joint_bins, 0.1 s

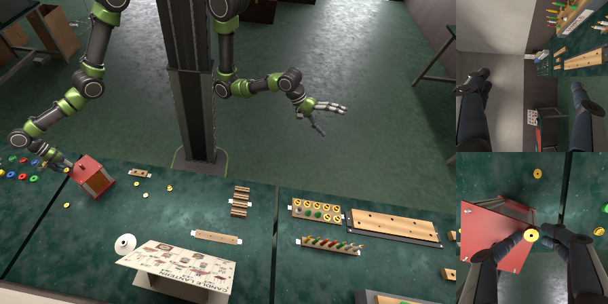R joints 40 30 51 30 -105 51, 505 -508 187, 1 -2 -100, 0 -100 2, 29, tips 0 -24 146, 12 22 147, -12 22 146. L joints 60 -5 132 0 -85 0, 339 663 512, 49 86 -14, -8 -12 -99, 126, tips 0 75 145, 12 -74 147, -12 -74 147. Torso joints 833. Base. Camera 1005 312 1176, -58 -4 -81, -11 99 3

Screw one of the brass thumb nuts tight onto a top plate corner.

123 134 118 104 123 90 58 128 128 128 128 128 128 128 128 128 128 128 128 128 128 128 255 128 128 128 128 128 128 128 128 128 128 128 128 128
